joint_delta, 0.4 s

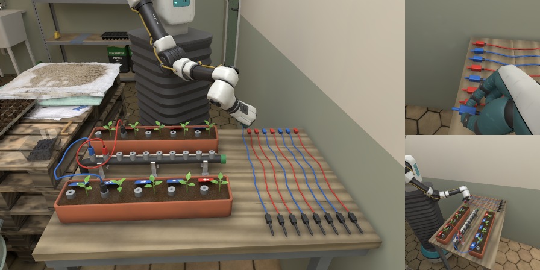R joints 28 -7 70 38 -90 -24, 483 -19 64, -45 36 -81, 72 68 -10, 1, tips 16 35 124, 16 58 125, 7 44 63, -10 41 56, -22 41 51. Torso joints 439. Base. Camera 1093 -750 586, -64 55 -53, 64 76 1

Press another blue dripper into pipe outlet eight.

R515493664508369626499t503525489i504476489m500500500r499502499l500500500 B500500500
